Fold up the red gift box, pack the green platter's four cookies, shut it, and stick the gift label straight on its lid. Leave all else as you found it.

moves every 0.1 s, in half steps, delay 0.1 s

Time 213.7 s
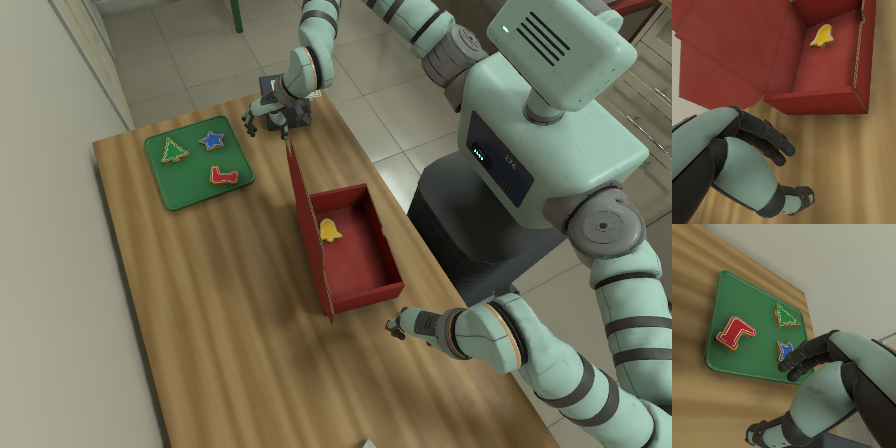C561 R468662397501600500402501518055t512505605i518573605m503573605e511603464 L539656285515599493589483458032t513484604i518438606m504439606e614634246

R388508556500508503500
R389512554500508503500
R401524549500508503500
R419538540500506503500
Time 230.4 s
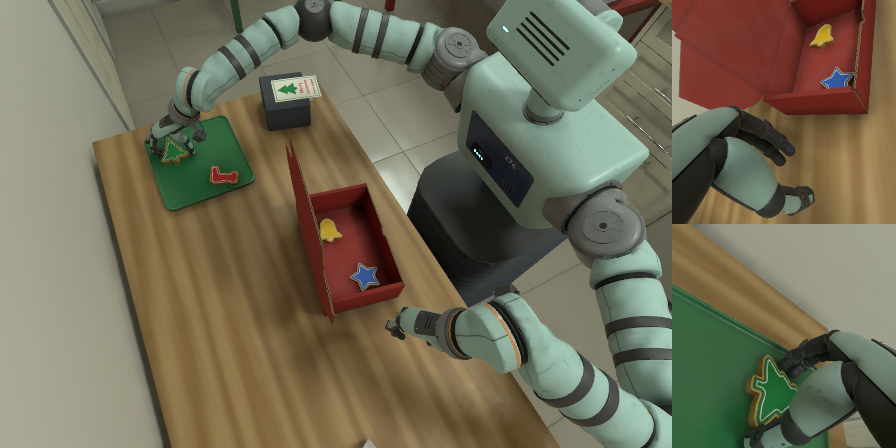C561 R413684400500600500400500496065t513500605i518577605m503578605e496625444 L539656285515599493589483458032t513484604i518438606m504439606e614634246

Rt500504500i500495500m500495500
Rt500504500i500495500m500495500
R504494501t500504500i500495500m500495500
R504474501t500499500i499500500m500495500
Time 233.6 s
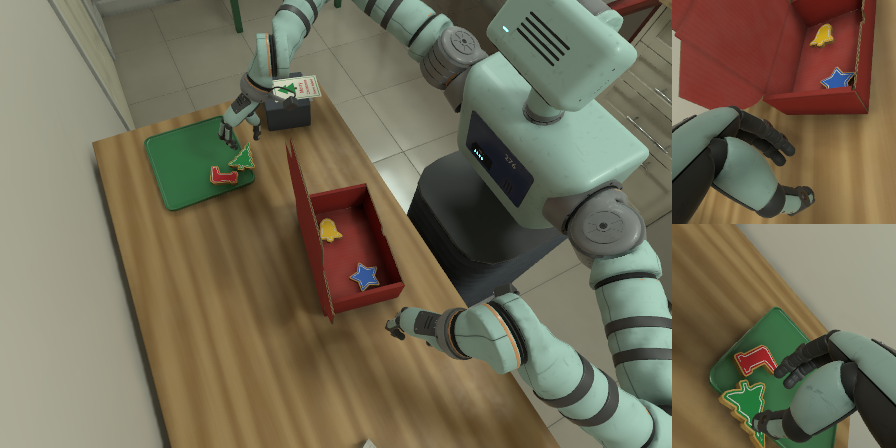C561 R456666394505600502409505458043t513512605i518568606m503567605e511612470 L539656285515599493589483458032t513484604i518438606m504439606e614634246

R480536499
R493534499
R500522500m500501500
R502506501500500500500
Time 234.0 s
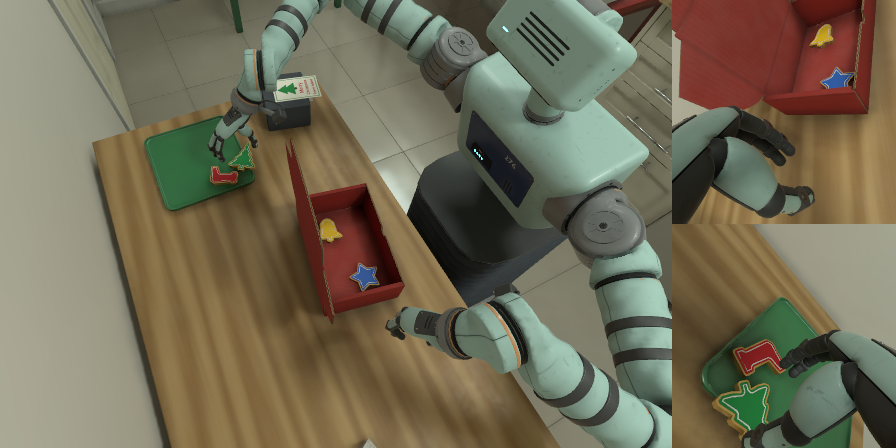C561 R452675393506600503410507457066t513500605i518579605m503579605e508615466 L539656285515599493589483458032t513484604i518438606m504439606e614634246

hold
hold
R503508500
R501520498
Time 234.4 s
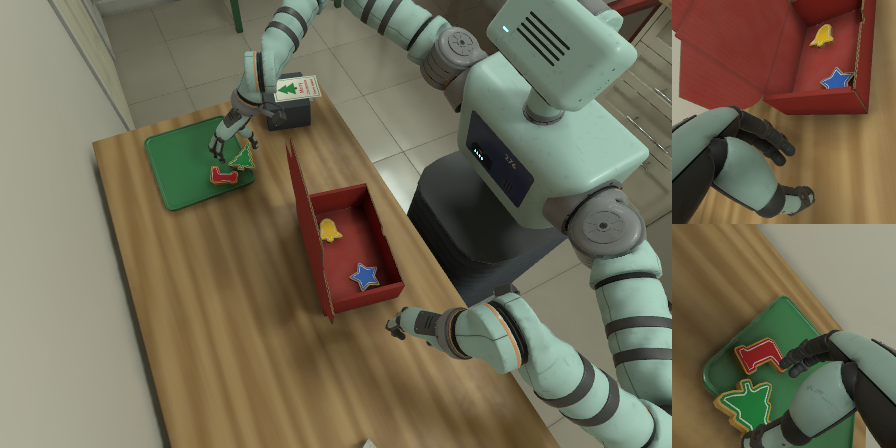C561 R452675393506600503410507457067t513500605i518579605m503579605e508615466 L539656285515599493589483458032t513484604i518438606m504439606e614634246

R501524498
R502520501
R503518503
R503516503
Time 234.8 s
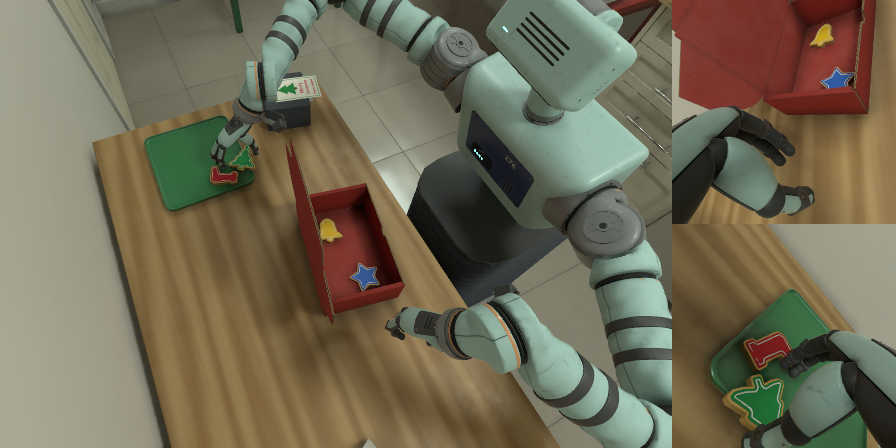C561 R452681393506600503410507457067t513500605i518579605m503579605e507617465 L539656285515599493589483458032t513484604i518438606m504439606e614634246

R502508501
hold
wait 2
Rt500504500i500495500m500495500
hold
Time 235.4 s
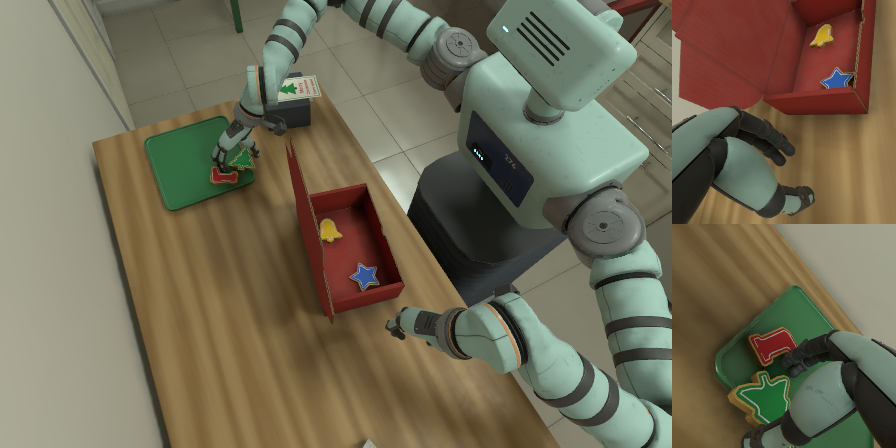C561 R452683393506600503410507457067t513500605i518579605m503579605e506618465 L539656285515599493589483458032t513484604i518438606m504439606e614634246

Rt500504500i500495500m500495500
Rt500504500i500495500m500495500
Rt500504500i500495500m500495500
Rt500504500i500495500m500495500
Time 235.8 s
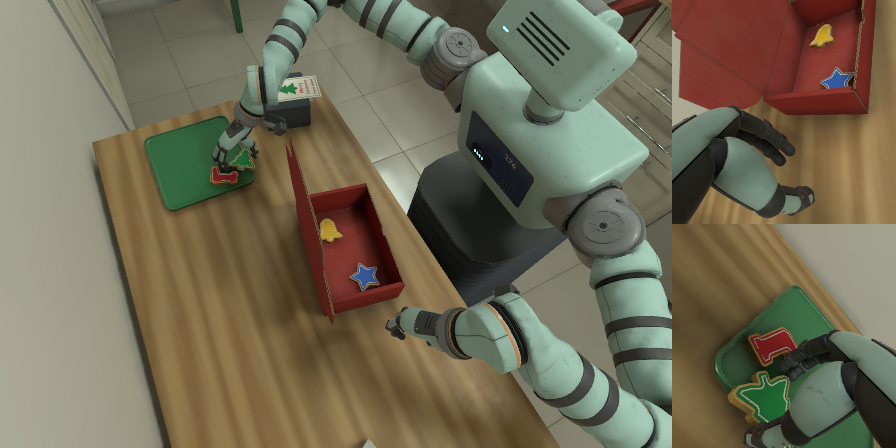C561 R452683393506600503410507457057t513504605i518573605m503573605e506618465 L539656285515599493589483458032t513484604i518438606m504439606e614634246

Rt500499500i500495500m500500499
Ri500495500m500501500
Ri500495500
Ri500495500
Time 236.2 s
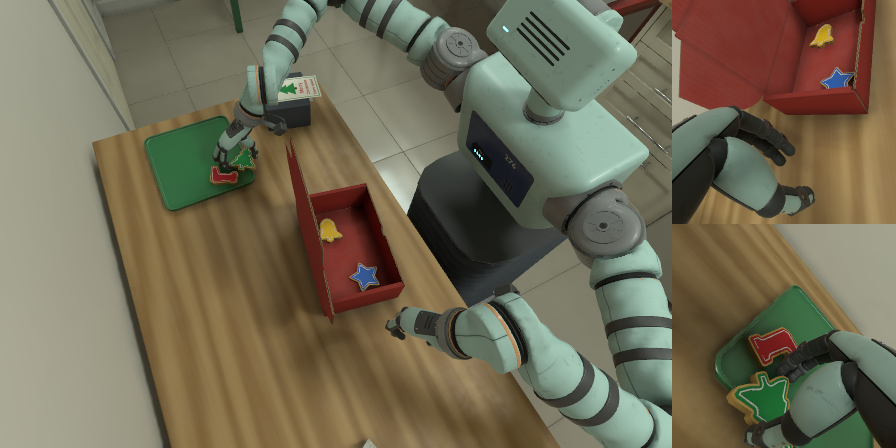C561 R452683393506600503410507457053t513504605i518567605m503572605e506618465 L539656285515599493589483458032t513484604i518438606m504439606e614634246

Ri500495500
Ri500495500
Ri500495500
Ri500495500
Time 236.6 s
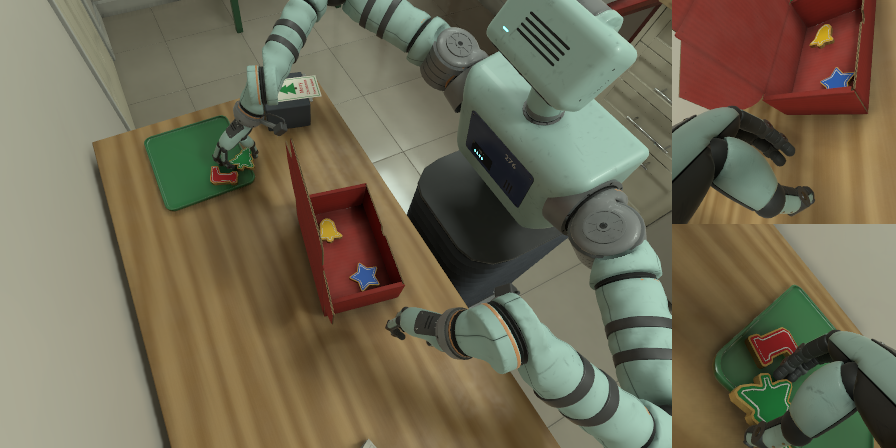C561 R452683393506600503410507457051t513504605i518561605m503573605e506618465 L539656285515599493589483458032t513484604i518438606m504439606e614634246

Ri500495500
Ri500495500
Ri500494500
Rt500503500i500498499m500499500
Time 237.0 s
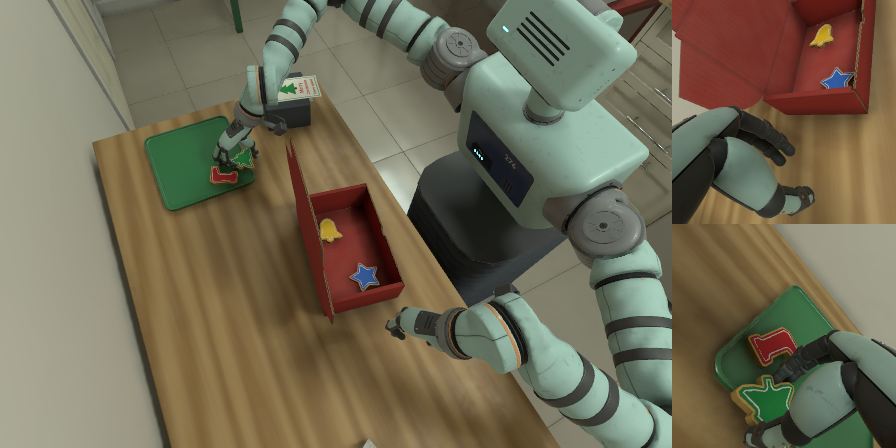C561 R452683393506600503410507457048t513503605i518556606m503573605e506618465 L539656285515599493589483458032t513484604i518438606m504439606e614634246

Rt500509500i500497498m500497499
Rt501513500i499495498m500496499
hold
Rt501511499i499491498m500496500
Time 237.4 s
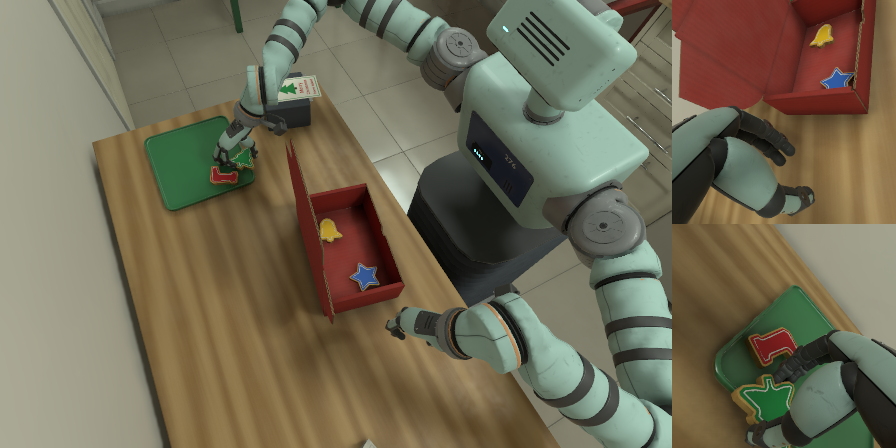C561 R452683393506600503410507457045t513506605i518556605m503570605e506618465 L539656285515599493589483458032t513484604i518438606m504439606e614634246

Ri500490498
hold
hold
hold
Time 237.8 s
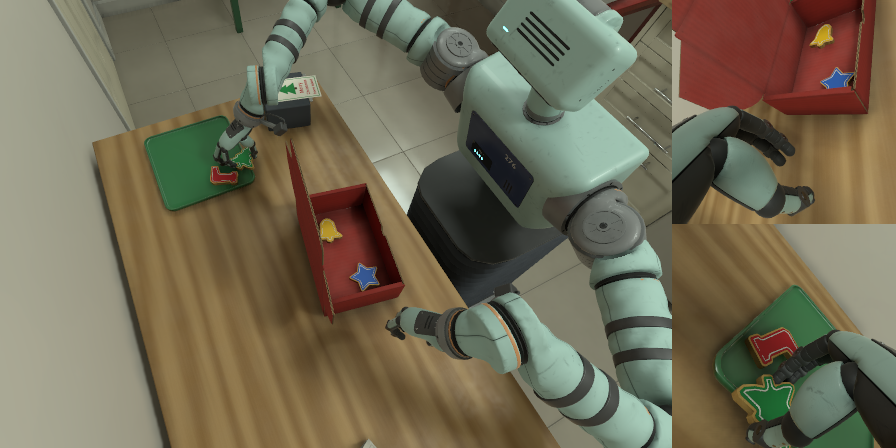C561 R452683393506600503410507457043t513506604i518555605m503569605e506618465 L539656285515599493589483458032t513484604i518438606m504439606e614634246

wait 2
R503494500
R503486500
R502478501
R502470501
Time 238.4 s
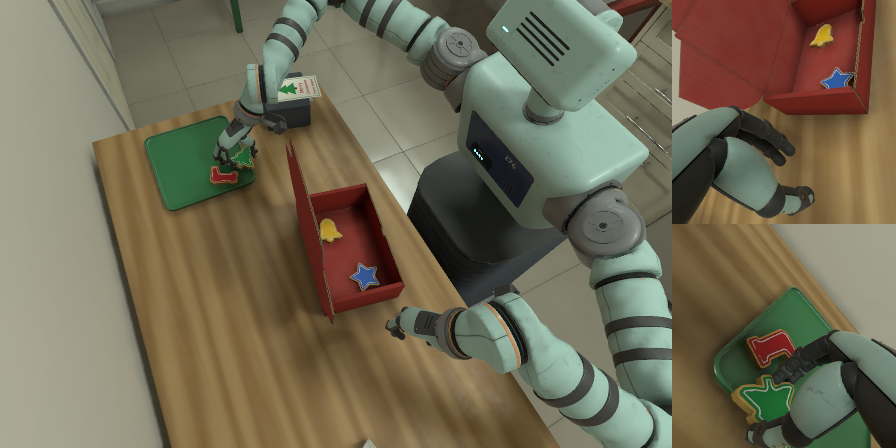C561 R452681393506600503410507457043t513506604i518555605m503569605e507618465 L539656285515599493589483458032t513484604i518438606m504439606e614634246

R502462501
R503458500
R503466500
R502480501e501488496
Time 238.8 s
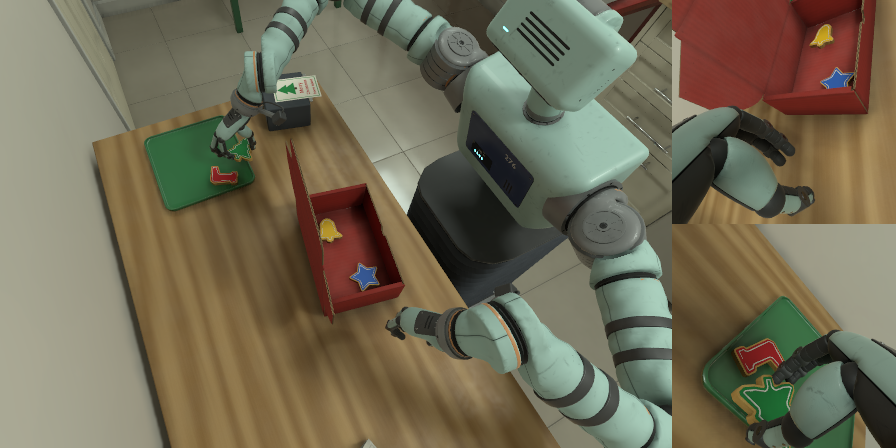C561 R452674393506600503410507457043t513506604i518555605m503569605e508616466 L539656285515599493589483458032t513484604i518438606m504439606e614634246

hold
hold
hold
R509482502
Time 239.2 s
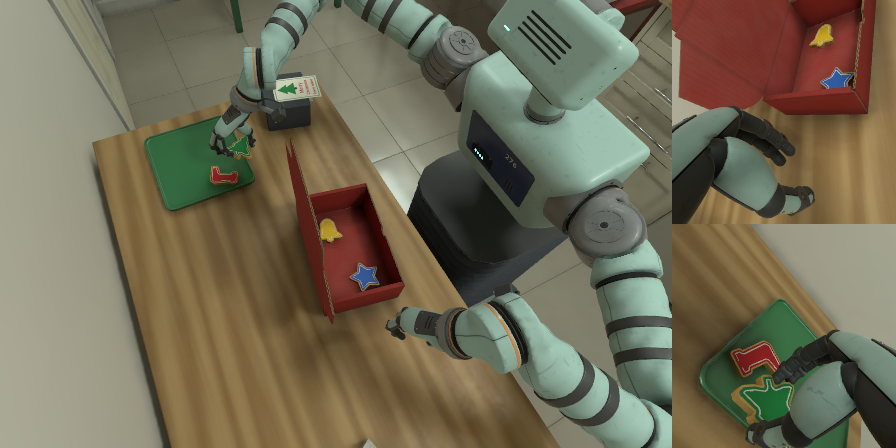C561 R452673393506600503410507457043t513506604i518555605m503569605e508614466 L539656285515599493589483458032t513484604i518438606m504439606e614634246

R516462503500498500500
R529450505500494500500
R545448508497488500500
R565460509497478500500
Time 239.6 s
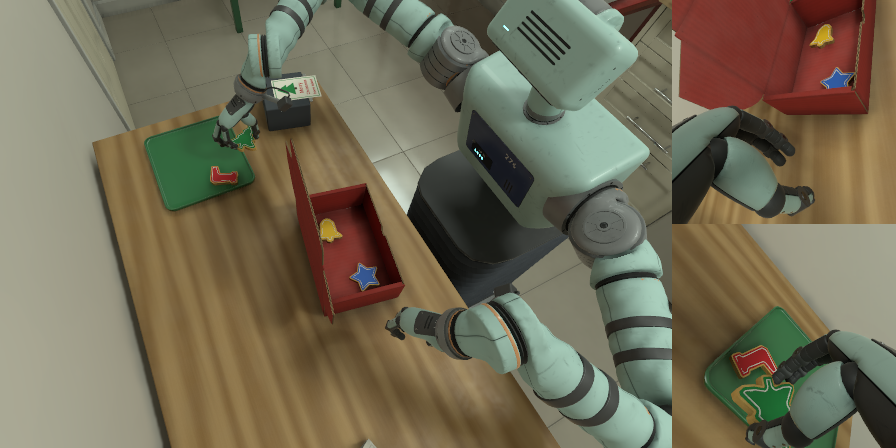C561 R457665394506600503411507454043t513506604i518555606m503569605e510612468 L539656285515599493589483458032t513484604i518438606m504439606e614634246

R582474507497468503500
R592484500496464502500
R596490490497464500500
R593492477497466500500
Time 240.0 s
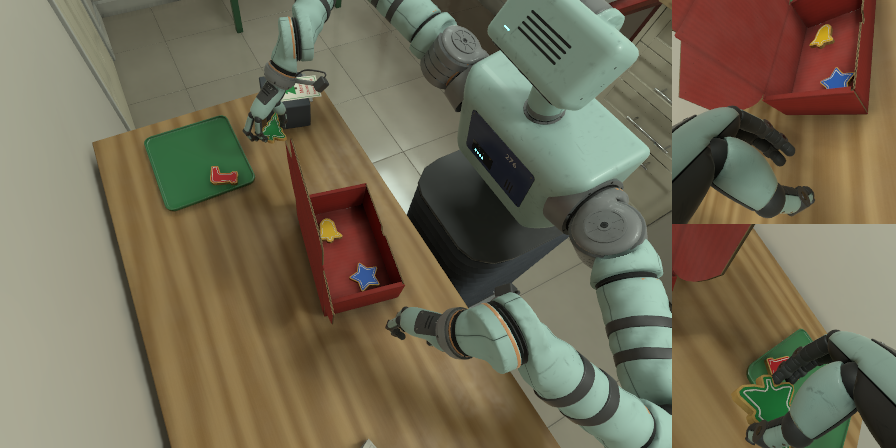C561 R474660395503600502424503435043t513506604i518555605m503569605e518611477 L539656285515599493589483458032t513484604i518438606m504439606e614634246

R590494468497466500500
R585494458497468500500
R580494446497470500500
R569494435497472500500
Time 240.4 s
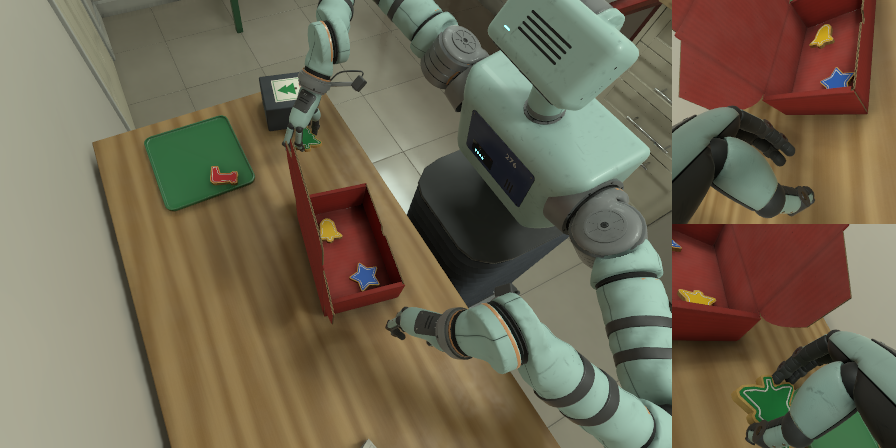C561 R493659387501600500442501419043t513506604i518555605m503569605e521611479 L539656285515599493589483458032t513484604i518438606m504439606e614634246

R555494423497474500500t501512500e454486442
R541494415497476500500e450482426
R527496409497476500500
R516496407497478500500
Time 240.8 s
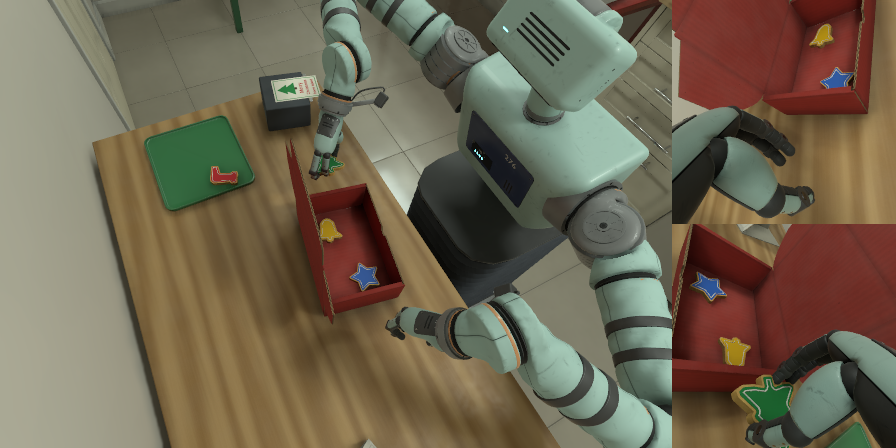C561 R504659370500600499459500409043t513506604i518555606m503569605e512608467 L539656285515599493589483458032t513484604i518438606m504439606e613635246

R510498408497480500500
R507498408496482502500
R507496408496482502500
R509496407496480502500
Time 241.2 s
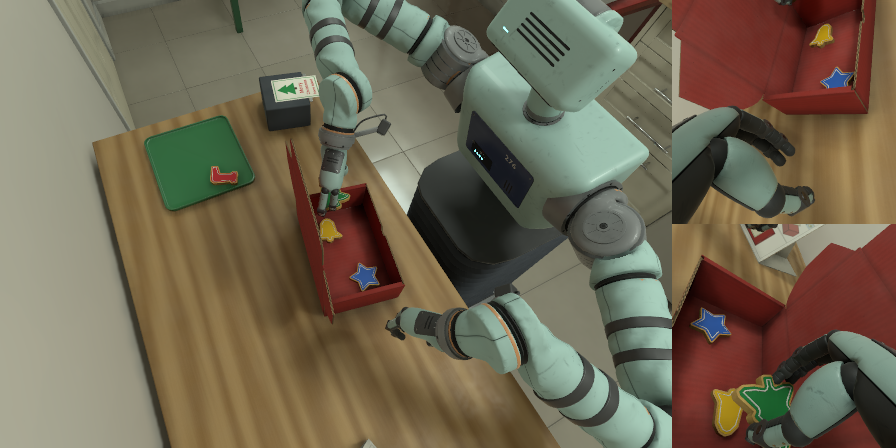C561 R506659349500600498473498404043t513506605i518555606m503569605e502607448 L539656285515599493589483458032t513484604i518438606m504439606e614634246

R506498407496480502500
R505498414496482502500
R505500424496486502500
R503506446497490500500
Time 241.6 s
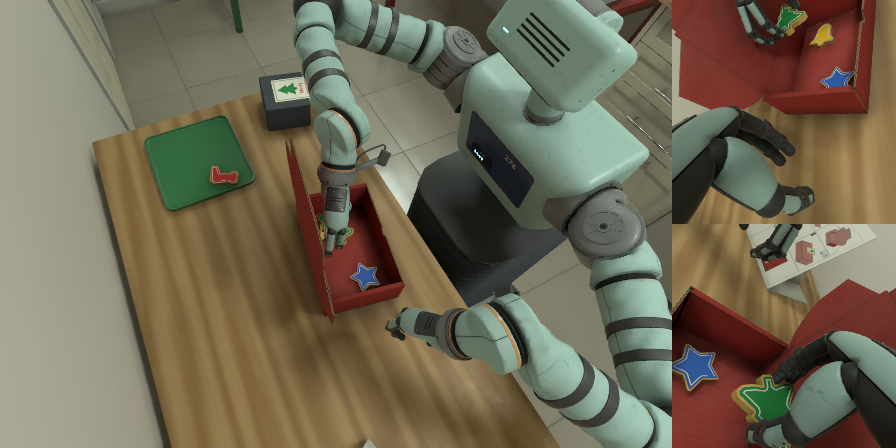C561 R507659329500600497487497401043t513506605i518555606m503569605e498609428 L539656285515599493589483458032t513484604i518438606m504439606e614634246

R502512468497494500500
R500508487
hold
hold
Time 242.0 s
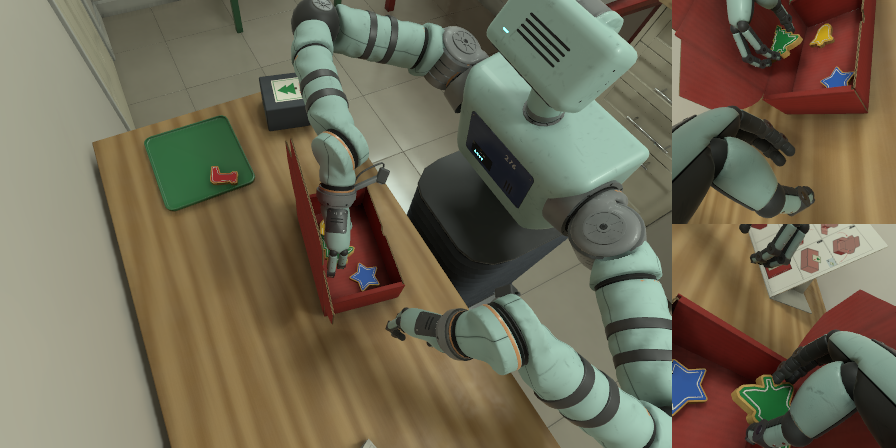C561 R508661322500600496491496400043t513506605i518555606m503569605e497612420 L539656285515599493589483458032t513484604i518438606m504439606e614634246

hold
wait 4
R502516504e498508496
R502538504e495518496
R500556503e492532494
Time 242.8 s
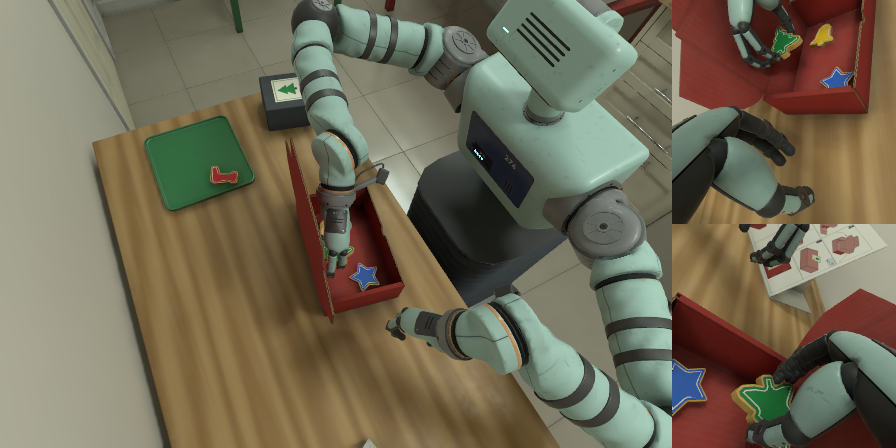C561 R508662322500600496491496401043t513506605i518555606m503569605e497613420 L539656285515599493589483458032t513484604i518438606m504439606e614634246

R500566503e491542492
R500566503e492540491
R500558503
R503542503
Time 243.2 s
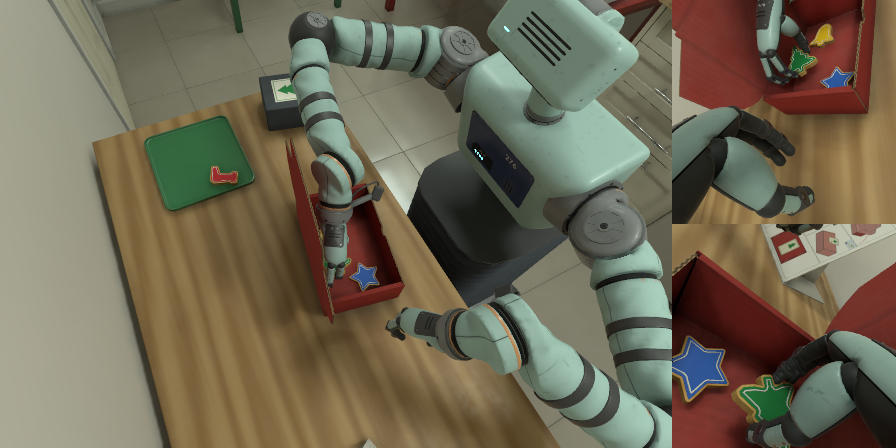C561 R507676322500600496491496401043t513506605i518555606m503569605e496620419 L539656285515599493589483458032t513484604i518438606m504439606e614634246

R503526503
R502512504
hold
hold
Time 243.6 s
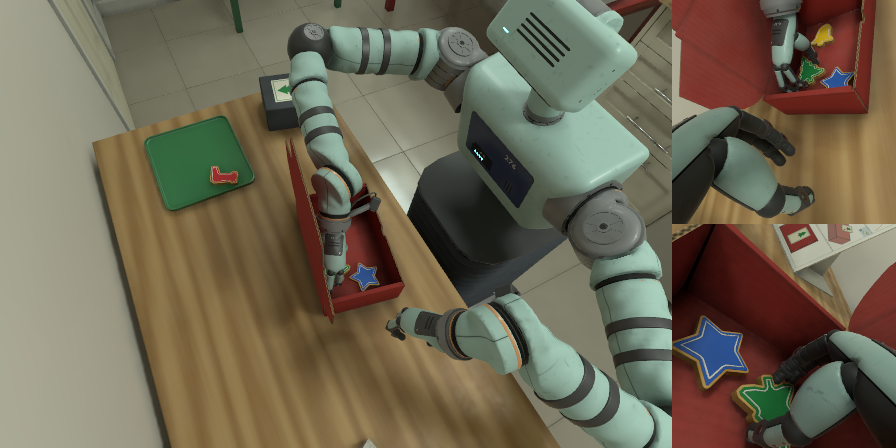C561 R507684323500600496491496401043t513506605i518555606m503569605e495624418 L539656285515599493589483458032t513484604i518438606m504439606e614634246

R502496501
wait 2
Rt501506500i499496499m500499500
Rt500501500i500499500m500499500
Rt500499500i500501500m500501500
Rt500498500i500502500m500502500
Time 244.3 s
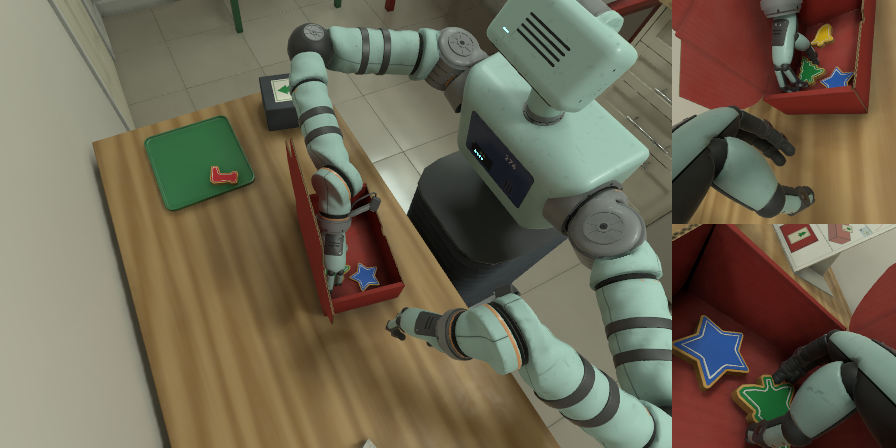C561 R507684322500600496491496401044t513505605i518555606m503569605e495624418 L539656285515599493589483458032t513484604i518438606m504439606e614634246

Rt500498500i500502500m500503500
Rt500497500i500503500m500503500
Rt500493500i500513499m500508500
Rt500489499i500523499m500513500
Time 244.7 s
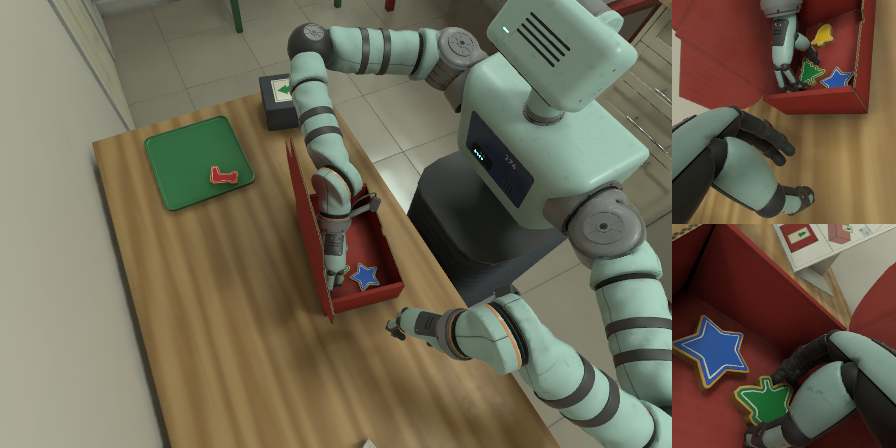C561 R507684322500600496491496401049t513503605i518558606m503571605e495624418 L539656285515599493589483458032t513484604i518438606m504439606e614634246

Ri500522500m500511500
Rt500496500m500505500
Rt500501501
Rt500504501
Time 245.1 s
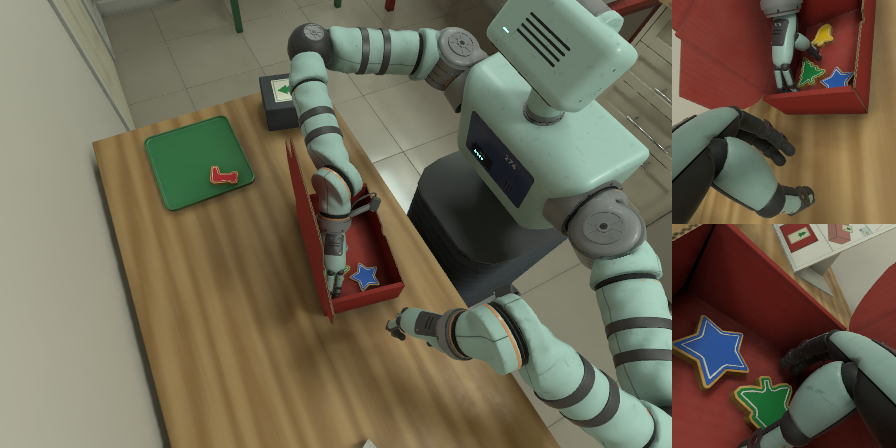C561 R507684322500600496491496401077t513492604i518581606m503583605e495624418 L539656285515599493589483458032t513484604i518438606m504439606e614634246

hold
R500496503t500502500
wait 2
R502494501
R502490501
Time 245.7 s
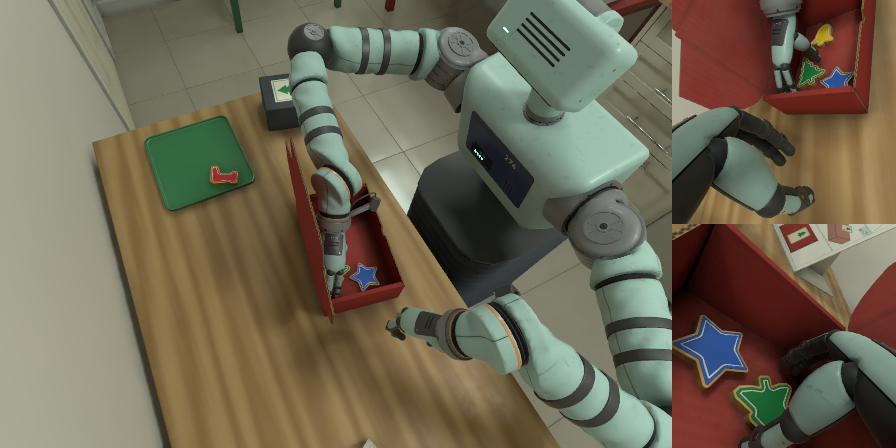C561 R507684323500600496491496401074t513496605i518583606m503583605e495624418 L539656285515599493589483458032t513484604i518438606m504439606e614634246

R503480503
R502464504
R502440504
R503414503
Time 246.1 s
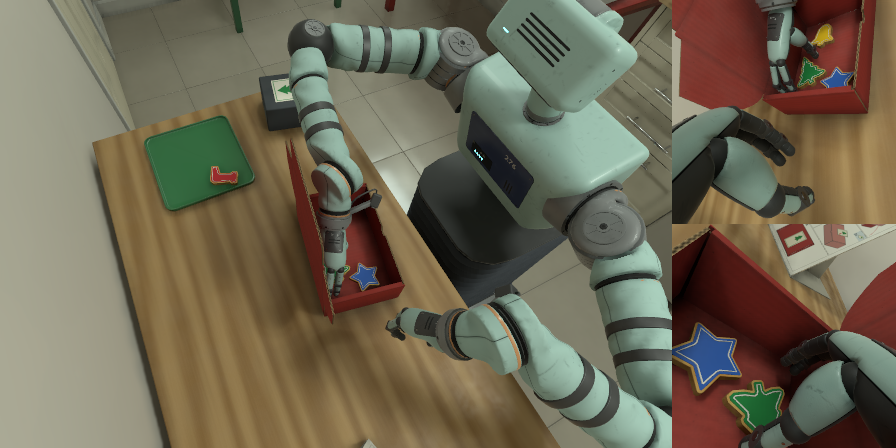C561 R507681322500600496491496401074t513496605i518582606m503583605e495622419 L539656285515599493589483458032t513484604i518438606m504439606e614634246

R502406517500502500500
R498412544500510500500
R495438576500520500500
R495472604501526498500
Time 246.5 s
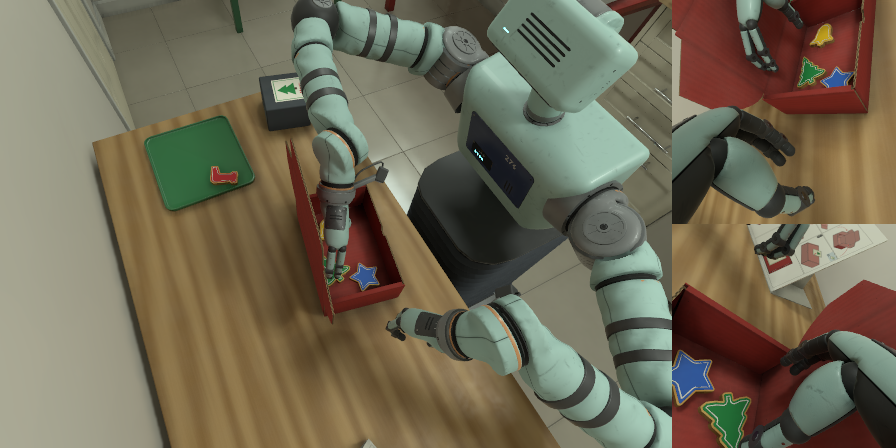C561 R507661327499600496487496401074t513496605i518582606m503583605e498611425 L539656285515599493589483458032t513484604i518438606m504439606e614634246

R494494619501530498500
R493502623501532498500
R493504623501530498500
R493504623504530498500e548498609
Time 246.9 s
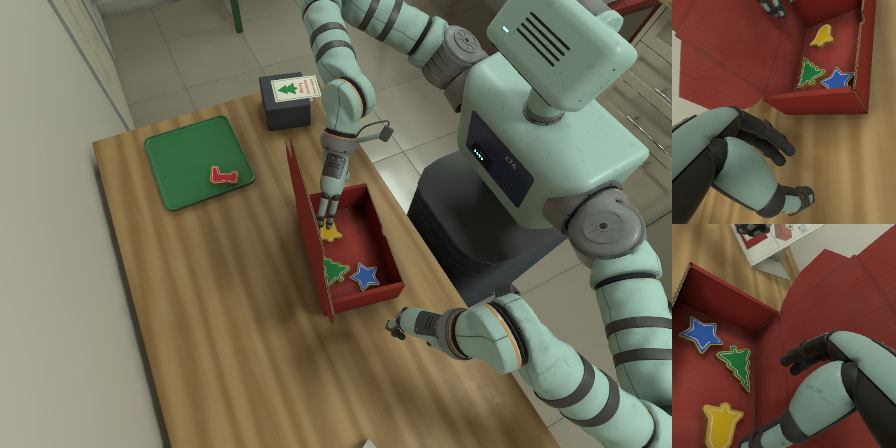C561 R505658351499600495466495406074t513496605i518582606m503583605e502607448 L539656285515599493589483458032t513484604i518438606m504439606e614634246

R484504621504534498500e558500606
R470502617501536498500
R450504609503538497500
R430506595504540498500
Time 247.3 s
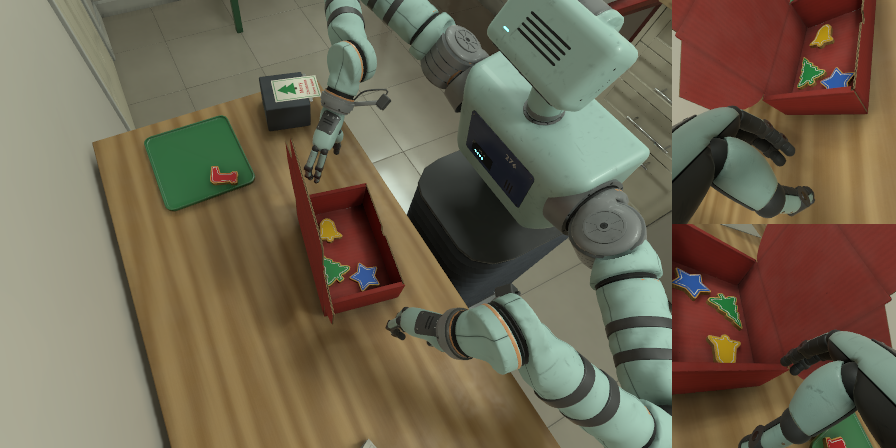C561 R501659376499600496444496417074t513496605i518582606m503583605e515608472 L539656285515599493589483458032t513484604i518438606m504439606e614634246

R410508576504542498500
R396508555503542500500
R387510532503544500500
R383510505503546500500
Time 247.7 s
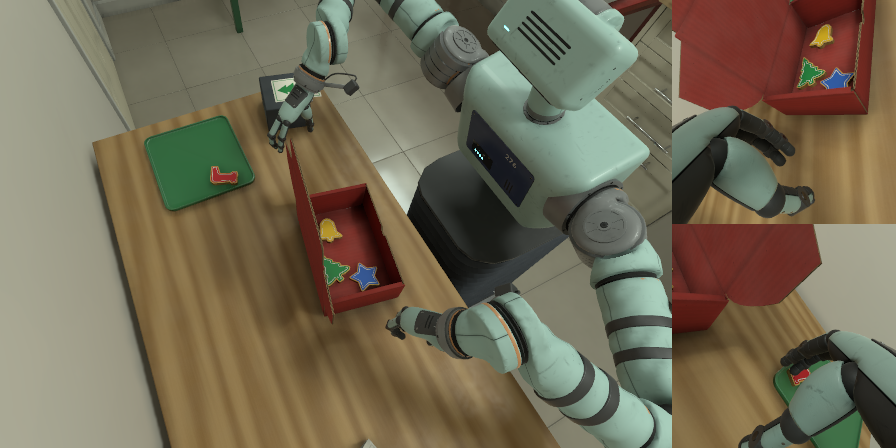C561 R483661393500600497422498437074t513496605i518582606m503583605e522611480 L539656285515599493589483458032t513484604i518438606m504439606e614635246

R384510481503546500500e435498427
R388510463503544503500e431498408
R399518457503540503500e436504404
R415534459502534501500e447510410
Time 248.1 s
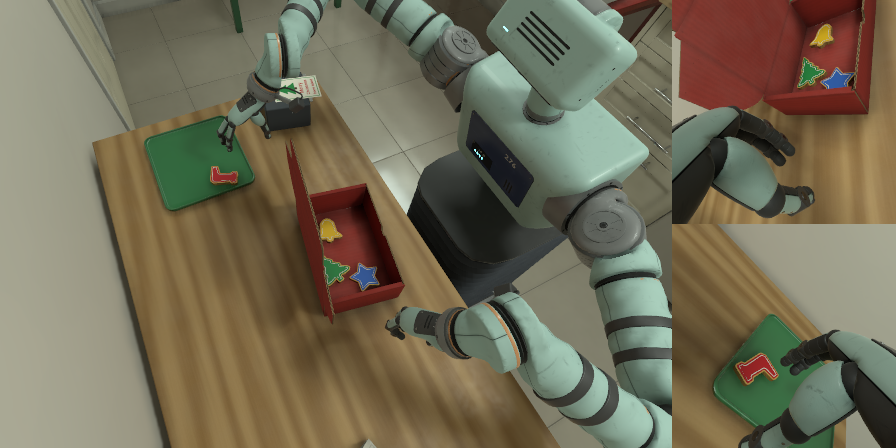C561 R457663390501600499406501467074t513496605i518582606m503583605e510611467 L539656285515599493589483458032t513484604i518438606m504439606e613634246

R441544471500524503500
R470550486500512503500
R490540497500504503500
R499518502500502503500
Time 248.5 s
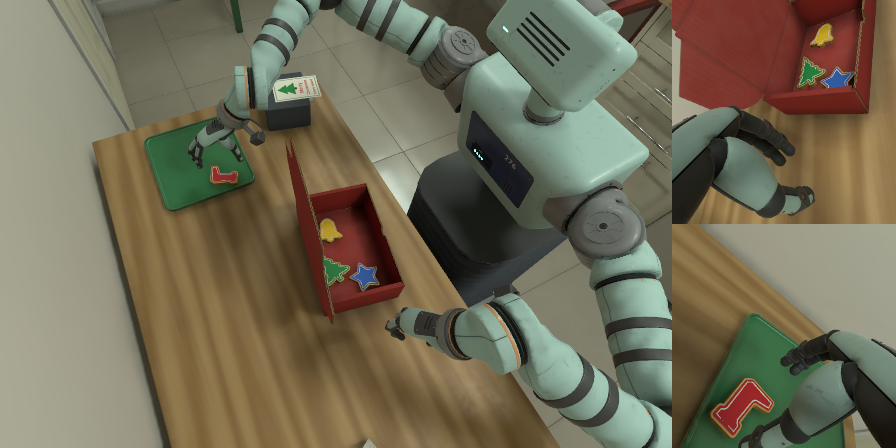C561 R444672383501600500401501484074t513496605i518582606m503583605e502613453 L539656285515599493589483458032t513484604i518438606m504439606e614634246

hold
hold
hold
hold
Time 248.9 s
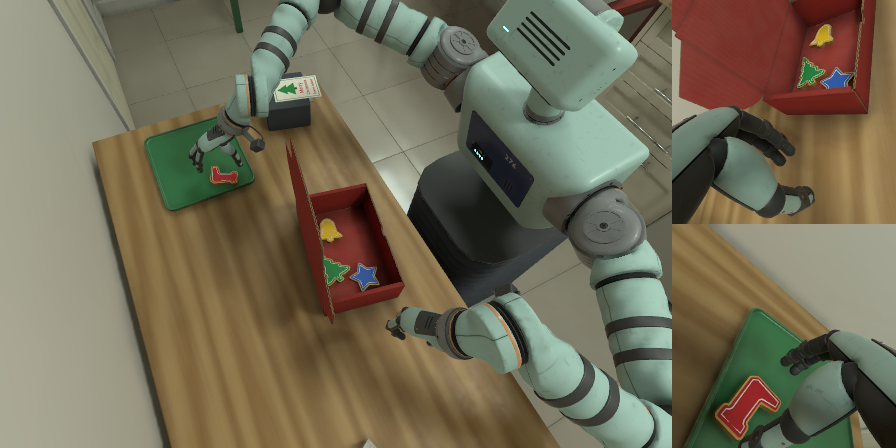C561 R443675383500600500401500485074t513496605i518582606m503583605e501615453 L539656285515599493589483458032t513484604i518438606m504439606e614634246

R503512500
R503526500
R502528501
R502524501
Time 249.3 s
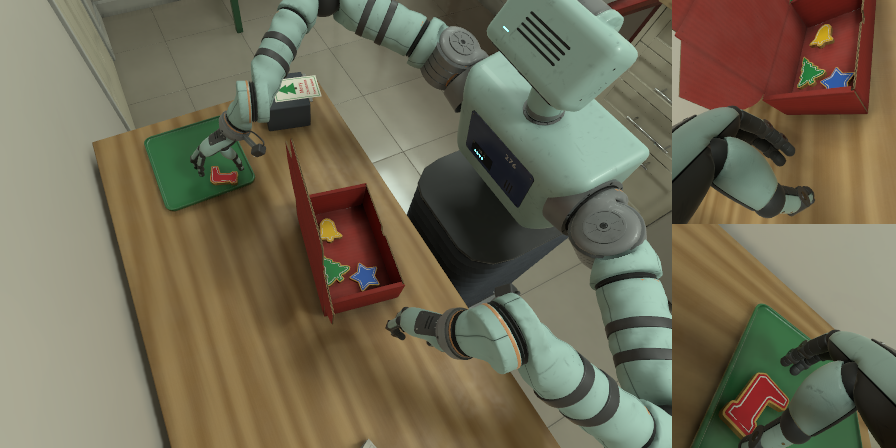C561 R443679383500600500401500485074t513496605i518582606m503583605e501616452 L539656285515599493589483458032t513484604i518438606m504439606e614634246

R502520501
R503518500
R503510500
hold
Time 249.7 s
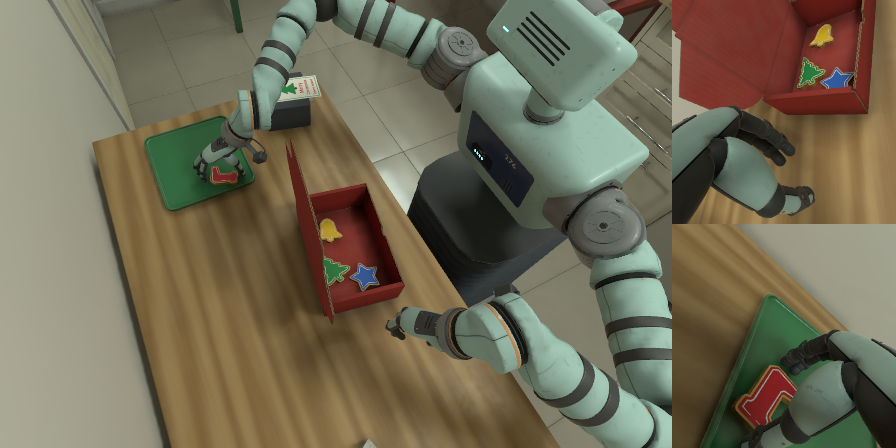C561 R443684383500600500401500485074t513496605i518582606m503583605e500618452 L539656285515599493589483458032t513484604i518438606m504439606e614634246

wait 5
Rt500504500i500496500m500495500
hold
Rt500504500m500495500
Rt500504500i500497500m500495500
Rt500504500i500497500m500495500
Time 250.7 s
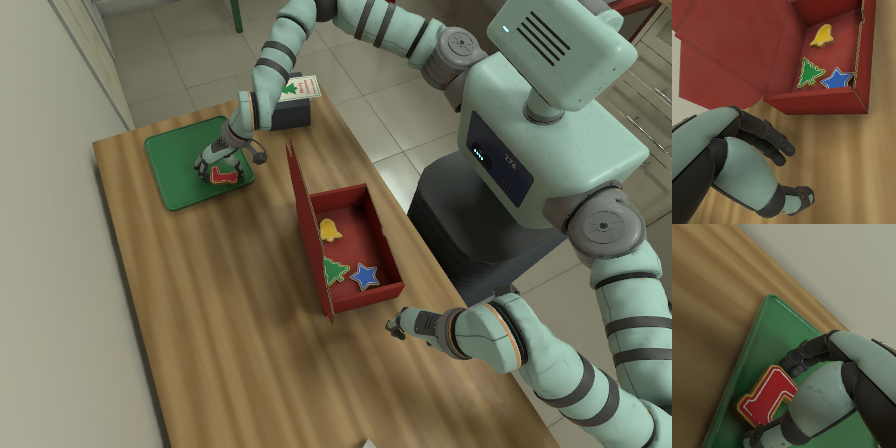C561 R443684383500600500401500485066t513500605i518579606m503579605e500618451 L539656285515599493589483458032t513484604i518438606m504439606e614634246

Rt500504500i500497500m500495500
Rt500504500i500497500m500495500
Rt500499500i500497500m501500500
Rt500503500i500499500m500499500
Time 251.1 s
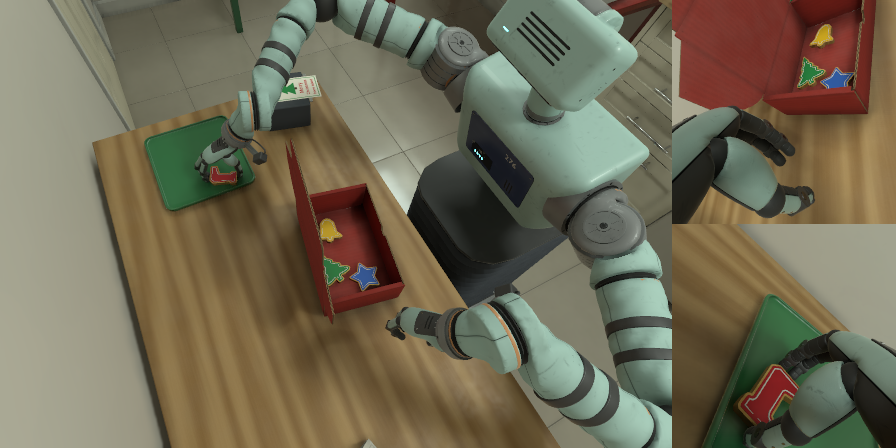C561 R443684383500600500401500485060t513503605i518576606m503574605e500618451 L539656285515599493589483458032t513484604i518438606m504439606e614634246

Rt500508500i500498500m500498500
Rt500513500i500496500m500497500
Rt500511500i500495500m500496500
Rt500511500i499493500m500494500
hold
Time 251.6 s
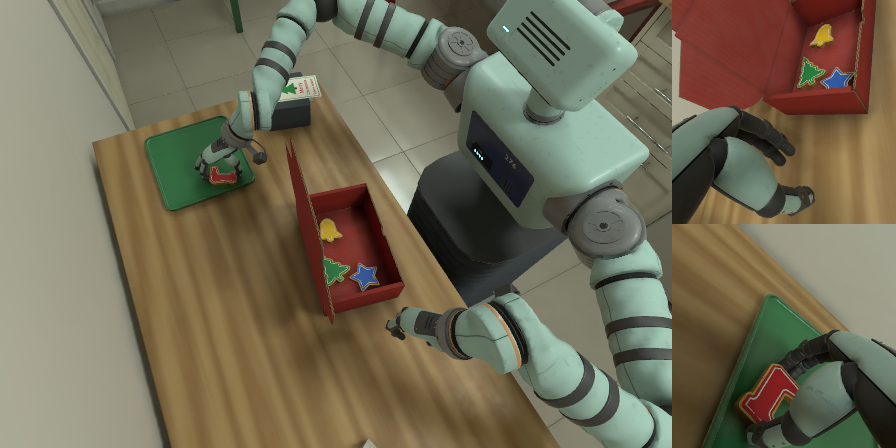C561 R443684383500600500401500485058t513505605i518575605m504575605e500618451 L539656285515599493589483458032t513484604i518438606m504439606e614634246

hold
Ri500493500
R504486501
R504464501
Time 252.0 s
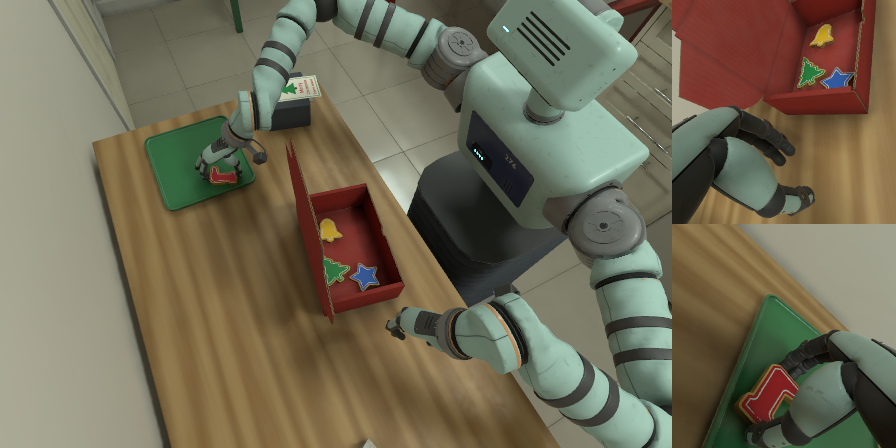C561 R444684383500600500401500485057t513505605i518575605m503574605e500618451 L539656285515599493589483458032t513484604i518438606m504439606e614634246

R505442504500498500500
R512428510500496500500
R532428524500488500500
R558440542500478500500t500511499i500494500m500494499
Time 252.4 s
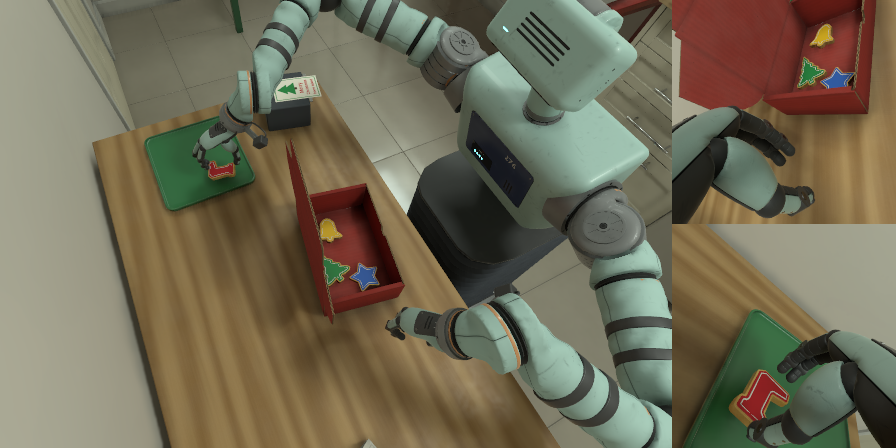C561 R445671384500600500402500482047t513511605i518570605m503570605e502614454 L539656285515599493589483458032t513484604i518438606m504439606e614634246

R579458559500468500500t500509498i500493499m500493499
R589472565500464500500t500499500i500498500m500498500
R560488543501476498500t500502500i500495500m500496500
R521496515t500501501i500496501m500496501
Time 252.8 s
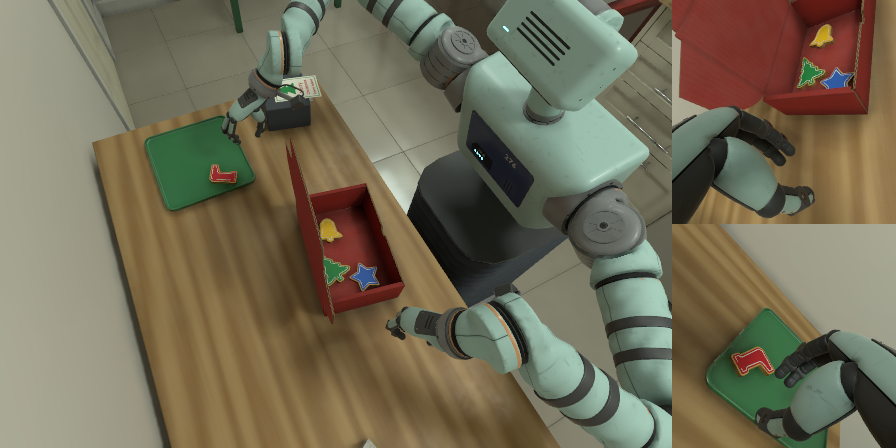C561 R462663396499600500408499461034t513518604i518565605m503565605e513612472 L539656285515599493589483458032t513484604i518438606m504439606e614634246

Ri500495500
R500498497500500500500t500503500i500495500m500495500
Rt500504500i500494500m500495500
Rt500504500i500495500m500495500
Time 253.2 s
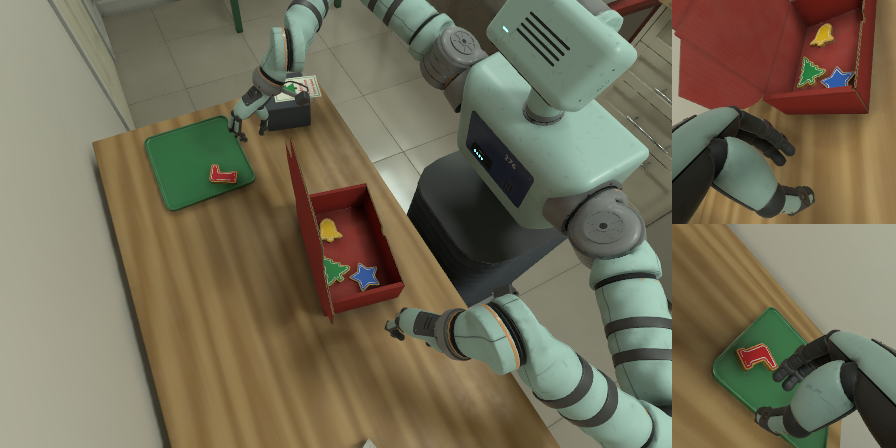C561 R462663397499600500409499459026t513520604i517559605m504560605e515612474 L539656285515599493589483458032t513484604i518438606m504439606e613635246

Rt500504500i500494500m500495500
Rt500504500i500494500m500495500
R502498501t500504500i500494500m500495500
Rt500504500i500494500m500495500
